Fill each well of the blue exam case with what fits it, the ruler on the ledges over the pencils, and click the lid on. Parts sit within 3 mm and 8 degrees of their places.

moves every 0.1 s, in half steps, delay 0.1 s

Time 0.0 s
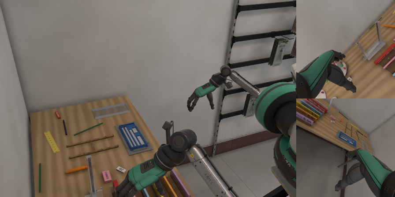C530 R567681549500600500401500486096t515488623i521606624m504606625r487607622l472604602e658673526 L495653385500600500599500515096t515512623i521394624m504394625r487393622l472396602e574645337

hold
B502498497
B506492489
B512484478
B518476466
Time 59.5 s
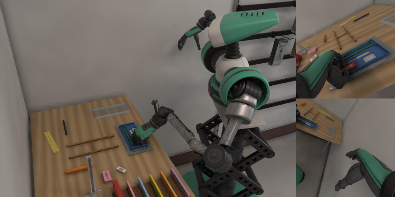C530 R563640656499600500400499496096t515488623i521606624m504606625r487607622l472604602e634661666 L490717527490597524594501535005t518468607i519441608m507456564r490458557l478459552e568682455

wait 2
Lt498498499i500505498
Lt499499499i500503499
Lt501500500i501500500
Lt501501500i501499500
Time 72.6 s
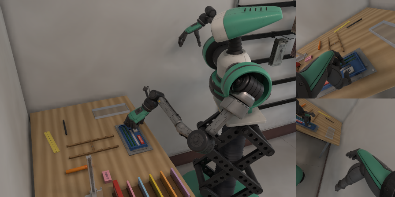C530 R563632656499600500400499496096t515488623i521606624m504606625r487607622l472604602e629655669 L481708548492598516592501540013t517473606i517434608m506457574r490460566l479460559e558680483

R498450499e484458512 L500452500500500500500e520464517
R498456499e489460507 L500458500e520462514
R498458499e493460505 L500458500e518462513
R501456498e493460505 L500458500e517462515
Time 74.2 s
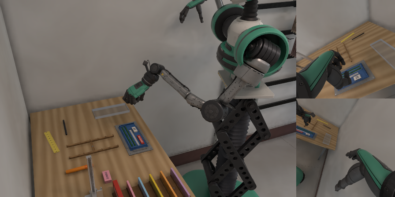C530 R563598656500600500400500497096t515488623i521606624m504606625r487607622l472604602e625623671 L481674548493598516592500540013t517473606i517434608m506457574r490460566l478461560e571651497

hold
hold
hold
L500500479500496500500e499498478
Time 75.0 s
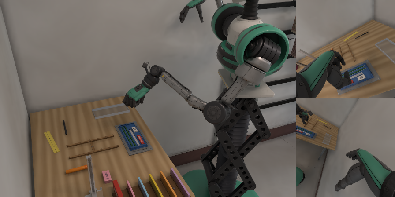C530 R563598656500600500400500497096t515488623i521606624m504606625r487607622l472604602e625623672 L482676537491598515589501546013t517473606i517434608m506457574r490460566l478461560e573651486

L505514376501478498500e535502439
L505514371500476500500e539500441
L504514373500476500500e537496445
L503512379500478500500
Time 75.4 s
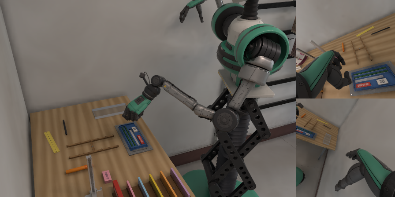C530 R563598656500600500400500497096t515488623i521606624m504606625r487607622l472604602e625623671 L483679511489598515580500560013t517473606i517434608m506457574r490460566l478461560e580651474

L502512393498480499500
L503510416498484499500
L503508444500490500500
L500502472500494500500
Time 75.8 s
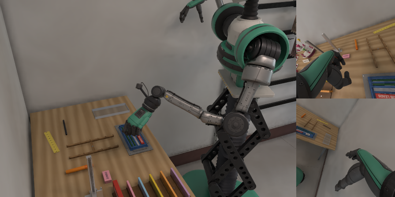C530 R563598656500600500400500497096t515488623i521606624m504606625r487607622l472604602e625623671 L483682490487598513572500570013t517473606i517434608m506457574r490460566l478461560e585650467

L501500491
L500498500
hold
hold
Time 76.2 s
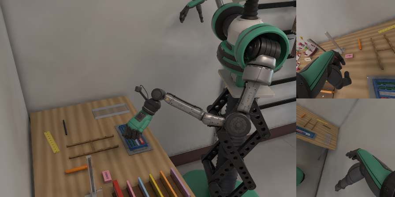C530 R563598656500600500400500497096t515488623i521606624m504606625r487607622l472604602e625623671 L483682489487598513571500571013t517473606i517434608m506457574r490460566l478461560e585650467

hold
B501500498
B503501490
B506503479
B509505467
B512506457
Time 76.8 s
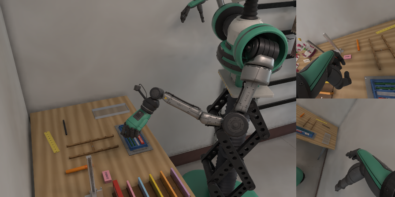C530 R566598658499600500400499502096t515488623i521606624m504606625r487607622l472604602e629623669 L478682495488598513574500567013t517473606i517434608m506457574r490460566l478461560e578650467

B514507447
B517509439
B519510431
B521510425
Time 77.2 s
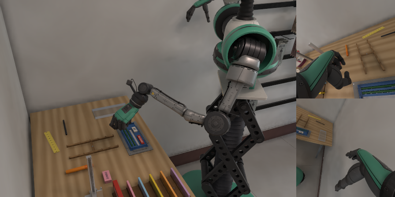C530 R576598660499600500401499516096t515488623i521606624m504606625r487607622l472604602e642623661 L465682511490598515583500555013t517473606i517434608m506457574r490460566l478461560e557650470

B522510421
B523510418
B523510417
B523510417
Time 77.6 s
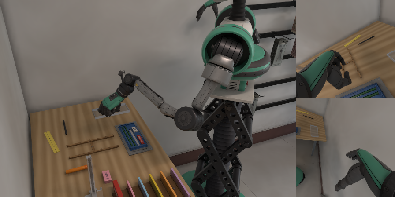C530 R591598660499600500408499538096t515488623i521606624m504606625r487607622l472604602e656623647 L449682541494598517594500535013t517473606i517434608m506457574r490460566l478461560e530650481

B522511419
B521510422
B520510428
B519509435
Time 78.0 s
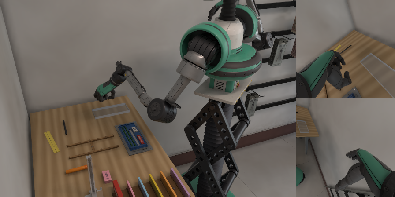C530 R607598658499600500419499559096t515488623i521606624m504606625r487607622l472604602e666623630 L441682574498598518599500513013t517473606i517434608m506457574r490460566l478461560e506650496

B516508443
B513506451
B510505461
B508504472
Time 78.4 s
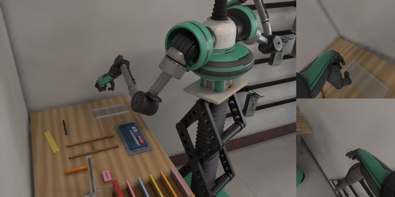C530 R616598654500600500429500571096t515488623i521606624m504606625r487607622l472604602e671623618 L440682597501598518600500497013t517473606i517434608m506457574r490460566l478461560e493650509

B504503484
hold
hold
hold
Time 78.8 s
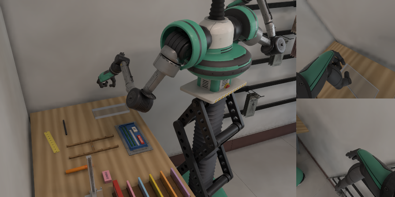C530 R619598653500600500432500573096t515488623i521606624m504606625r487607622l472604602e672623615 L440682603502598518600500493013t517473606i517434608m506457574r490460566l478461560e491650512

hold
hold
hold
hold
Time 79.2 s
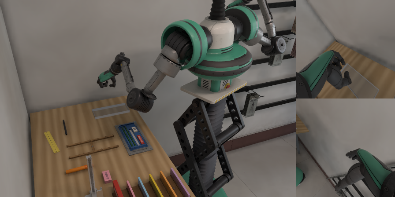C530 R619598653499600500432500573096t515488623i521606624m504606625r487607622l472604602e672623615 L440682603501598518600500493013t517473606i517434608m506457574r490460566l478461560e491650512

hold
hold
L485506487500496500500
L464516470500492500500
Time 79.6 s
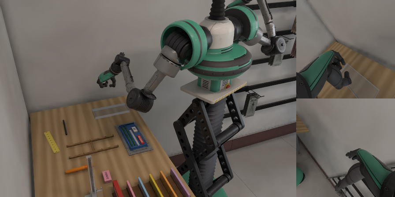C530 R619598653499600500432500573096t515488623i521606624m504606625r487607622l472604602e672623615 L439682602501598518600500494013t517473606i517434608m506457574r490460566l478461560e491650511

L437528449500484500500
L418534434500480500500
L406540422500478500500
L402544418500478500500e487486474
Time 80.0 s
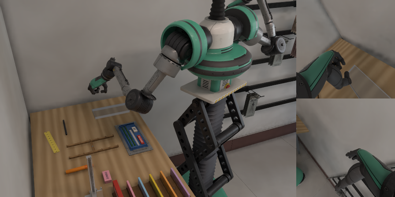C530 R619598653499600500432500573096t515488623i521606624m504606625r487607622l472604602e672623615 L424689589499598518600499506013t517473606i517434608m506457574r490460566l478461560e490648507

L400546417502478501500e484484479
L399546416501480503500e482484487
L400550417499480502500
L403554420499478502500
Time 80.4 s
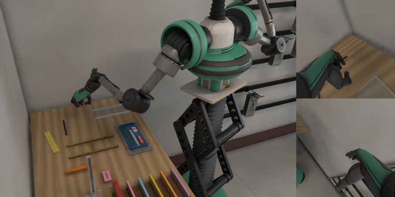C530 R619598652499600500432499573096t515488623i521606624m504606625r487607622l472604602e672623615 L403699572497598518598500521013t517473606i517434608m506457574r490460566l478461560e486645504

L412560428500476500500
L424562440501474503500
L450556459501480503500
L474546478499490502500
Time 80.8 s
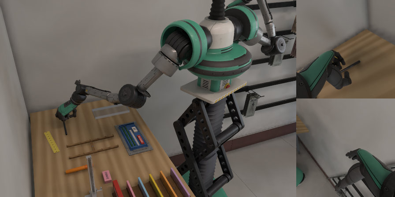C530 R619598653499600500432499573096t515488623i521606624m504606625r487607622l472604602e672623615 L388711559494598518593499536013t517473606i517434608m506457574r490460566l478461560e482643512

L491526492
L498510499
hold
hold
hold
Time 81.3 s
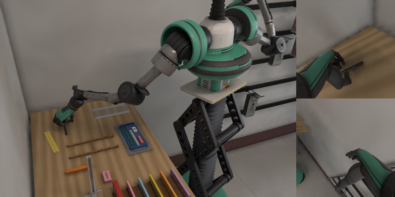C530 R619598653499600500432500573096t515488623i521606624m504606625r487607622l472604602e672623615 L386715558493598517593500537013t517473606i517434608m506457574r490460566l478461560e482643514

L498504503
L495506504
L494508506
L497508505
L499510506
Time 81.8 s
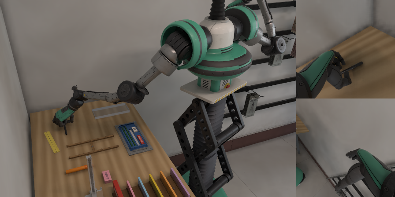C530 R619598653499600500432500573096t515488623i521606624m504606625r487607622l472604602e672623615 L386716559493598517593500537013t517473606i517434608m506457574r490460566l478461560e481642517

L500512500
L500512500
L498510499
L500510500
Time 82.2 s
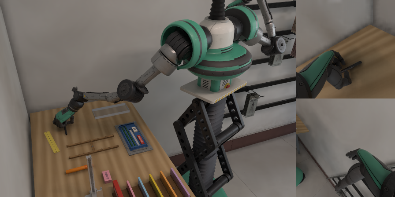C530 R619598653499600500432500573096t515488623i521606624m504606625r487607622l472604602e672623615 L385719559493598517593500537013t517473606i517434608m506457574r490460566l478461560e481642519

L500512500
L500512500
L500512500
L500512500
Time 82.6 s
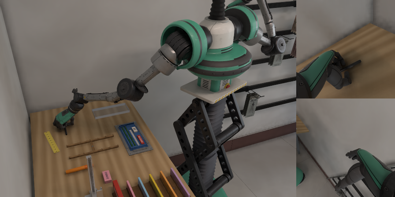C530 R619598653499600500432500573096t515488623i521606624m504606625r487607622l472604602e672623615 L385721559493598517593500537013t517473606i517434608m506457574r490460566l478461560e480641521

L500500500i500499500
hold
hold
hold
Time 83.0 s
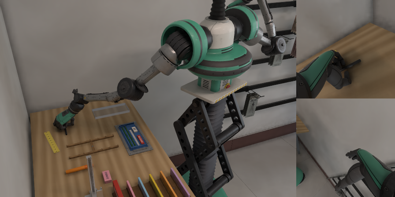C530 R619598653499600500432500573096t515488623i521606624m504606625r487607622l472604602e672623615 L385722559493598517593500537013t517472606i517433607m506457574r490460566l478461560e480641521

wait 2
Lt501499500i500501500
Lt500495500i500505500
hold
L500502500i500505500
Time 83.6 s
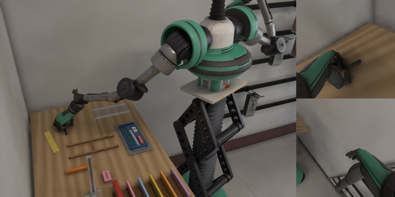C530 R619598653499600500432500573096t515488623i521606624m504606625r487607622l472604602e672623615 L385721559493598517593500537008t517469606i518436608m506457574r490460566l478461560e480641521

Li500505500
hold
Lt500499500i500505500
Lt500498500i500505500
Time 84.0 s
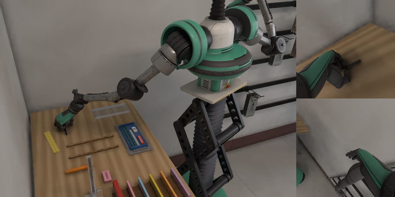C530 R619598653499600500432499573096t515488623i521606624m504606625r487607622l472604602e672623615 L385722559493598517593500537004t517467606i518441608m506457574r490460566l478461560e480641521

Lt500497500
Lt500497500i500505500
Lt501500500i500501500
L500504500t501498498i501503498m500500498r500500498l501499498
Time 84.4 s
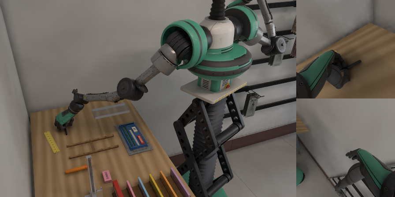C530 R619598653499600500432499573096t515488623i521606624m504606625r487607622l472604602e672623615 L385721559493598517593500537000t517466606i518444608m506457574r490460566l478461560e480641521

Lm501500497r500500497
Lt500496498i501504498l501500497
Lt500497499m500500497r500500497l500500497
Lm500500497r500500497
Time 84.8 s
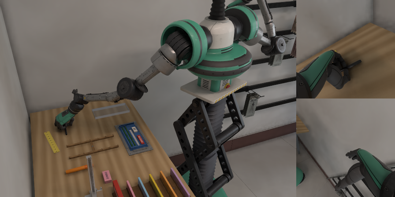C530 R619598653499600500432499573096t515488623i521606624m504606625r487607622l472604602e672623615 L385722559493598517593500537000t518465605i519444607m507457571r490460563l479461557e480641521

Li500503499m500500497r500500497l500500498
L502500501m500500497r500500497l500499498
L504486500
L511464497m500500497r500499498l500499498
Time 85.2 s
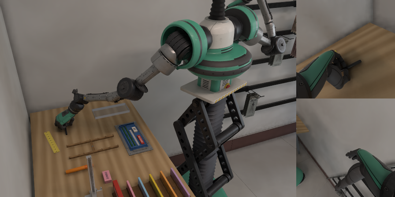C530 R619598653499600500432500573096t515488623i521606624m504606625r487607622l472604602e672623615 L386720559493598517593500537000t518465606i519444607m506457567r490460559l479460554e481642520

L531444490
L562438485
L591444479m500499499r499499499l500499499
L615456474
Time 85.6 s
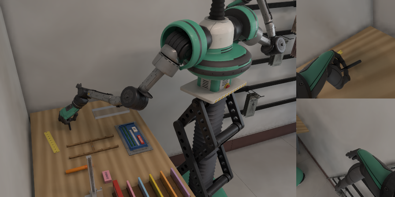C530 R619598653500600500432500573096t515488623i521606624m504606625r487607622l472604602e672623615 L397709557493598517593501537000t518465606i519444607m507457565r490459558l478459553e488647503

L629470469
L637484466e569504406
L637492466499498497500e570496416
L639498467e574492425
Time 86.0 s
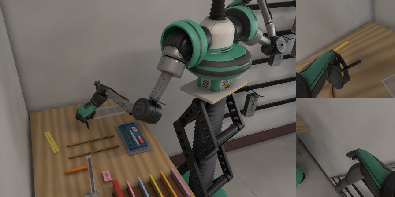C530 R619598653500600500432500573096t515488623i521606624m504606625r487607622l472604602e672623615 L424705550492598517593501538000t518465606i519444607m507456564r490458557l478458552e503648483

L639500467e578490434
L640504466498500499500e580484438
L639506467e580480442
L639510467e580474449
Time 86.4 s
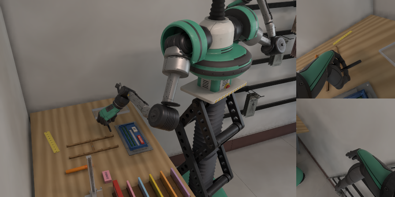C530 R619598653500600500432500573096t515488623i521606624m504606625r487607622l472604602e672623615 L453705544492598516592501538000t518465606i519444607m507456564r490458557l478458552e519645470

L635516467499498497500e576472456
L624524470e571470465
L602532476498498499500e556478479
L567538484r500499500
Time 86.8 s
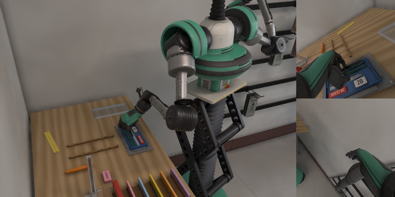C530 R619598652499600500432499573096t515488623i521606624m504606625r487607622l472604602e672623615 L478709537493598516592501539000t518465606i519444607m507456564r490458557l478458552e533639462

L535534492t500499500i500502500m500500501r500499501l501501501
L513518498m500500502r500500502l501501502
L503506499m500500503
Lt500498499r500501502
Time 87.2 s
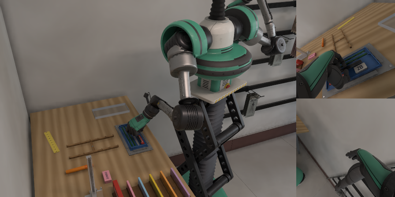C530 R619598653499600500432500573096t515488623i521606624m504606625r487607622l472604602e672623615 L482714536493599515592501539001t518466606i519444608m507456566r490458559l479459554e536639462

hold
L498500499
L494504499
L492506498
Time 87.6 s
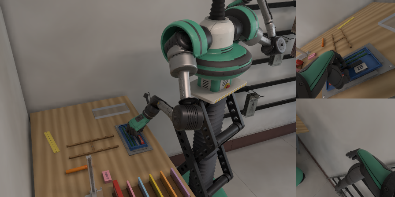C530 R619598653499600500432499573096t515488623i521606624m504606625r487607622l472604602e672623615 L482714536493599515592501539001t518466606i519444608m507456567r490459560l479459554e536639462

L490506497500502500500
L493508496
L495510497
L498510499
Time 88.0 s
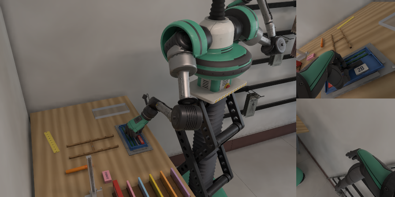C530 R619598652499600500432500573096t515488623i521606624m504606625r487607622l472604602e672623615 L480716535493599515592501539001t518466606i519444608m507456567r490459560l479459554e535639462

L500510500t500497499i501503498m500500501l500500501
L502512501
L500512500
L500500500
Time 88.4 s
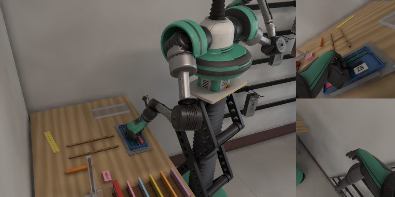C530 R619598653499600500432499573096t515488623i521606624m504606625r487607622l472604602e672623615 L480718536493599516592501539000t517466606i519445607m507456568r490459560l478459555e535640463

hold
hold
hold
hold
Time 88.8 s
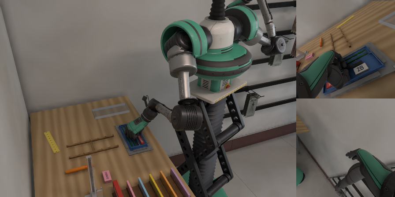C530 R619598653499600500432500573096t515488623i521606624m504606625r487607622l472604602e672623615 L480718536493599515592501539000t517466606i519445607m507456568r490459560l478459555e535640463

hold
hold
L500496500
L500494500
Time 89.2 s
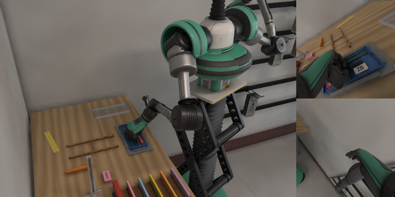C530 R619598653499600500432500573096t515488623i521606624m504606625r487607622l472604602e672623615 L480718536493599515592501539000t517466606i519445607m507456568r490459560l478459555e535640463

L501496498500494500500
L503498499500488500500
L503498499500490500500
Li500502500
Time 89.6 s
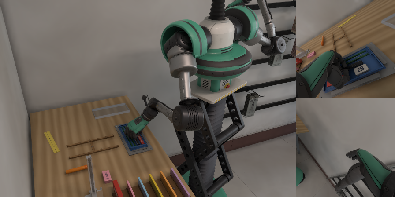C530 R619598653499600500432500573096t515488623i521606624m504606625r487607622l472604602e672623615 L481717535492599515590500544000t517466606i519445607m507456568r490459560l478459555e537641464

L500500500
hold
hold
L498500499
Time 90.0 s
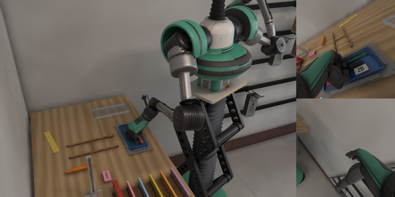C530 R619598652499600500432500573096t515488623i521606624m504606625r487607622l472604602e672623615 L481717535492599515590501544000t517465606i519445608m507456568r490459560l478459555e537641464

hold
L499504497
L500510500
L500512500
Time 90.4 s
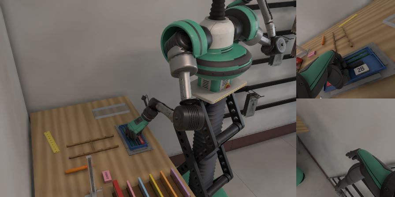C530 R619598653499600500432500573096t515488623i521606624m504606625r487607622l472604602e672623615 L481718535492599515590501544000t517465606i519445608m507456568r490459560l478459555e537641464

L500498500
L501498498
hold
hold
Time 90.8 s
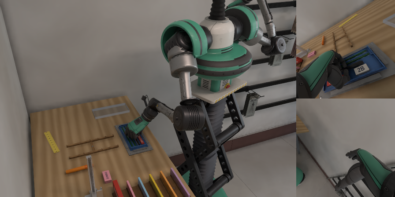C530 R619598653499600500432500573096t515488623i521606624m504606625r487607622l472604602e672623615 L481718535492599515590501544000t517466606i519445608m507456568r490459560l478459555e537641464

hold
hold
Lt501497499
Lt500499500i500501500
Lt500501500i500499500
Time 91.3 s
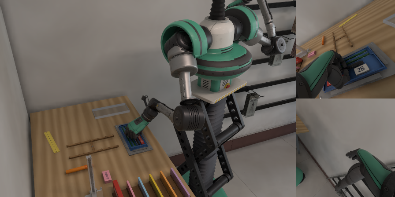C530 R619598653499600500432500573096t515488623i521606624m504606625r487607622l472604602e672623615 L481718535492599515590501544000t517466607i519445608m507456568r490459560l478459555e537641464

Lt500502500
Lt500502500i500497500
Lt500503500i500497500
Li499496500
